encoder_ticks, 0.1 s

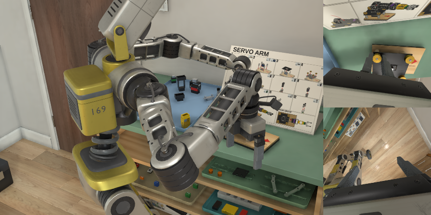R joints 97 110 -74 134 -76 108 -155, 220 -409 249, 0 0 -100, 0 -100 0, 110. L joints 84 8 -98 61 -91 79 64, 533 32 74, 0 0 -100, 20 -98 0, 24. Torso joints 415. Base. Camera -347 -1146 876, 37 81 -46, 90 -44 -6
3156,3301,1206,3568,1188,3279,289,110,3005,2142,933,2737,1014,2951,2779,24,415,0,0,2048

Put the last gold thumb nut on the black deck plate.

3156,3300,1206,3568,1188,3280,290,110,3002,2145,932,2742,1012,2948,2475,12,415,0,0,2048
